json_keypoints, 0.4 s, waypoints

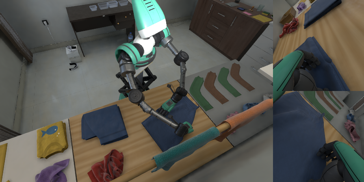R 624 -273 823, 0 -1 -100, 29 96 -1, 62, tips 15 8 124, 21 85 125, 4 85 125, -13 86 122, -27 88 109. L 439 -222 827, 0 0 -100, 29 96 -1, 62, tips 15 -8 124, 21 -85 126, 4 -85 125, -12 -86 122, -28 -88 109. Base. Camera 578 -750 1738, -38 47 -80, 77 63 1
{"right": {"points": [624.5, -272.6, 943.1, 612.1, -312.5, 823.4, 635.8, -234.2, 822.8], "thumb": [14.9, 8.3, 124.1], "index": [21.1, 85.4, 125.1], "middle": [3.8, 84.8, 124.9], "ring": [-12.5, 86.0, 121.7], "little": [-27.5, 88.0, 109.3]}, "left": {"points": [439.1, -221.8, 946.6, 450.3, -183.0, 826.4, 426.7, -261.5, 826.8], "thumb": [14.9, -8.2, 124.5], "index": [21.0, -84.9, 125.5], "middle": [4.1, -85.4, 125.4], "ring": [-12.5, -85.9, 121.7], "little": [-27.6, -88.2, 109.1]}, "base": [0.0, 0.0, 0.000]}

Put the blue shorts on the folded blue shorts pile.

{"right": {"points": [625.0, -273.0, 938.8, 612.4, -313.1, 819.1, 636.3, -234.4, 818.5], "thumb": [15.0, 7.8, 124.0], "index": [21.0, 85.6, 125.1], "middle": [3.8, 84.9, 124.9], "ring": [-12.5, 86.2, 121.7], "little": [-27.5, 88.0, 108.8]}, "left": {"points": [439.3, -222.0, 942.0, 450.5, -183.2, 821.8, 426.9, -261.7, 822.3], "index": [20.9, -85.7, 125.5], "middle": [4.1, -85.6, 125.4], "ring": [-12.4, -86.1, 121.7], "little": [-27.4, -88.3, 109.0]}, "base": [-0.1, 0.0, 0.000]}
